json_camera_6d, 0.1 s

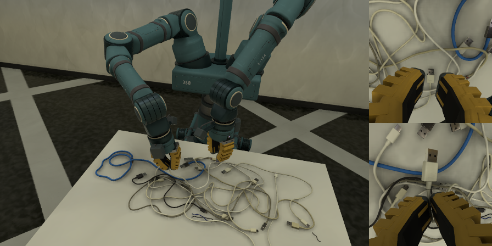R -42 124 806, 24 83 50, 95 -10 -30, 1. L 103 89 811, -3 84 54, -49 -48 73, 16. Camera 611, 3 -84 -53
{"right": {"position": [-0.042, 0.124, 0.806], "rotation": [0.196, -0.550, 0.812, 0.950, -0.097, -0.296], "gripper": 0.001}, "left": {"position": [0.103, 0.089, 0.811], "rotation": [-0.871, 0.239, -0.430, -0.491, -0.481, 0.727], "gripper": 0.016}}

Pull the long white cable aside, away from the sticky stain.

{"right": {"position": [-0.046, 0.136, 0.788], "rotation": [0.127, -0.546, 0.828, 0.930, -0.225, -0.292], "gripper": 0.000}, "left": {"position": [0.080, 0.105, 0.820], "rotation": [-0.864, 0.245, -0.440, -0.502, -0.478, 0.721], "gripper": 0.014}}
